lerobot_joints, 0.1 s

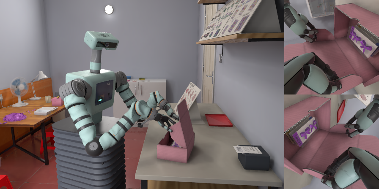R joints 36 18 -27 118 32 -84 -17, 551 -72 162, 78 -27 -57, 34 94 1, 2, tips 12 23 103, 17 32 101, 3 45 102. L joints 32 14 -20 120 32 -88 -24, 547 100 162, 76 31 -57, -39 92 0, 4, tips 12 -23 104, 17 -32 102, 3 -46 101. Torso joints 226. Base. Camera 847 -1133 573, -39 90 -20, 92 40 -2
{"right_j1.pos": 36.1, "right_j2.pos": 18.4, "right_j3.pos": -26.5, "right_j4.pos": 117.7, "right_j5.pos": 31.9, "right_j6.pos": -83.7, "right_j7.pos": -17.4, "right_grip.pos": 3, "right_thumb_x.pos": 12.4, "right_thumb_y.pos": 23.5, "right_thumb_z.pos": 103.4, "right_index_x.pos": 16.7, "right_index_y.pos": 32.4, "right_index_z.pos": 101.4, "right_middle_x.pos": 3.3, "right_middle_y.pos": 44.5, "right_middle_z.pos": 101.6, "left_j1.pos": 31.8, "left_j2.pos": 13.5, "left_j3.pos": -19.7, "left_j4.pos": 120.0, "left_j5.pos": 32.1, "left_j6.pos": -87.6, "left_j7.pos": -23.5, "left_grip.pos": 4, "left_thumb_x.pos": 12.4, "left_thumb_y.pos": -22.8, "left_thumb_z.pos": 103.7, "left_index_x.pos": 16.7, "left_index_y.pos": -32.2, "left_index_z.pos": 101.5, "left_middle_x.pos": 3.3, "left_middle_y.pos": -45.8, "left_middle_z.pos": 101.3, "t1.pos": 225.8, "forward.pos": 0.0, "left.pos": 0.0, "turn_left.pos": 0.0}

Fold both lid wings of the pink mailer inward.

{"right_j1.pos": 31.8, "right_j2.pos": 19.6, "right_j3.pos": -29.0, "right_j4.pos": 119.8, "right_j5.pos": 28.4, "right_j6.pos": -80.2, "right_j7.pos": -18.5, "right_grip.pos": 0, "right_thumb_x.pos": 15.2, "right_thumb_y.pos": 46.6, "right_thumb_z.pos": 94.9, "right_index_x.pos": 14.7, "right_index_y.pos": 18.6, "right_index_z.pos": 92.3, "right_middle_x.pos": 3.3, "right_middle_y.pos": 42.8, "right_middle_z.pos": 101.0, "left_j1.pos": 26.9, "left_j2.pos": 15.2, "left_j3.pos": -22.3, "left_j4.pos": 122.2, "left_j5.pos": 28.9, "left_j6.pos": -82.6, "left_j7.pos": -25.1, "left_grip.pos": 0, "left_thumb_x.pos": 16.5, "left_thumb_y.pos": -49.7, "left_thumb_z.pos": 92.8, "left_index_x.pos": 14.7, "left_index_y.pos": -18.1, "left_index_z.pos": 92.3, "left_middle_x.pos": 3.3, "left_middle_y.pos": -45.2, "left_middle_z.pos": 101.1, "t1.pos": 225.0, "forward.pos": 0.0, "left.pos": -0.1, "turn_left.pos": 0.0}
